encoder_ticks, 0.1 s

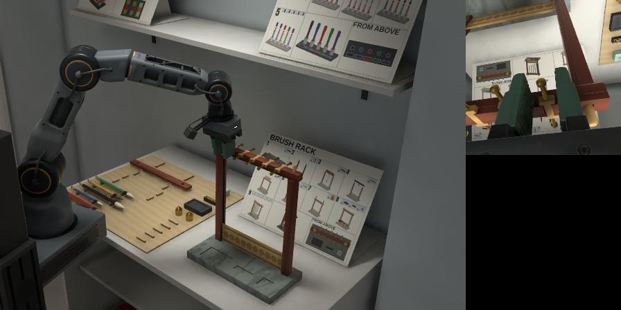R joints 61 19 86 6 69 134, 314 -419 348, 13 -4 -99, 29 96 -1, 25. Torso joints 496. Base. Camera -915 -1003 986, 82 37 -43, 42 -91 2
2739,2262,3026,2111,2838,3576,25,496,0,0,2048

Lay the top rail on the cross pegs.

2721,2218,3056,2095,2837,3583,40,496,0,0,2048
